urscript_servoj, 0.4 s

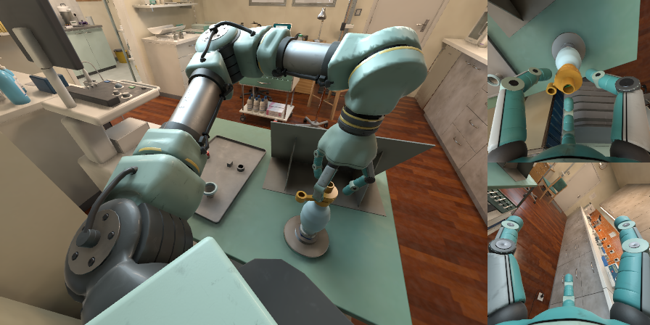R joints -2 126 -82 117 36 103 46, 295 -501 234, 90 43 -7, 42 -83 37, 142, tips 0 -82 147, 71 41 147, -71 41 147. L joints 114 38 -93 120 -103 111 -11, 392 148 235, 0 0 -100, 56 -83 0, 60, tips 0 38 146, 33 -19 146, -33 -19 146. Torso joints 305. Base. Head 50 42. Camera 77 62 547, 48 57 -67, 77 -64 0
servoj([-0.0376, 2.2032, -1.4254, 2.0447, 0.6344, 1.7919, 0.8089]) # right
rq_move(0) # right
set_thumb([0.000, -0.082, 0.147]) # right
set_index([0.071, 0.041, 0.147]) # right
set_middle([-0.071, 0.041, 0.147]) # right
servoj([1.9962, 0.6683, -1.6188, 2.0872, -1.8052, 1.9414, -0.1933]) # left
rq_move(147) # left
set_thumb([0.000, 0.038, 0.146]) # left
set_index([0.033, -0.019, 0.146]) # left
set_middle([-0.033, -0.019, 0.146]) # left
set_torso([0.305])
set_base([0.000, 0.000, 0.0000])
set_head([0.8716, 0.7337])

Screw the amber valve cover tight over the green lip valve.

servoj([1.9237, 0.6679, -1.5405, 2.0965, -1.8806, 2.0187, 0.8484]) # left
set_thumb([0.000, 0.039, 0.146]) # left
set_middle([-0.034, -0.019, 0.147]) # left
set_base([0.000, 0.000, -0.0001])
set_head([0.8701, 0.7335])
